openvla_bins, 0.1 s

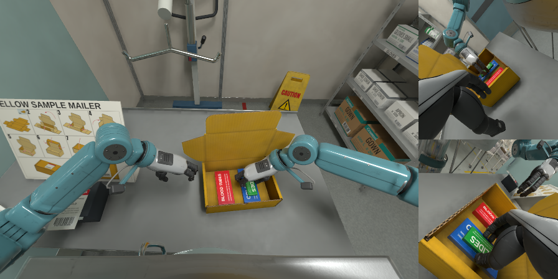R 146 152 587, -1 54 84, -99 8 -6, 36, tips 15 21 124, 21 72 126, 4 72 125. L -97 118 509, -1 55 84, -100 8 -6, 61, tips 15 -8 124, 21 -85 125, 4 -85 125. Base. Head 0 52. Camera 1452, 0 -61 -79

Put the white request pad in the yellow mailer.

128 128 128 128 128 128 103 128 128 128 128 128 128 128 128 128 128 128 128 128 128 128 164 128 128 128 128 128 128 128 128 128 128 128 128 128 128
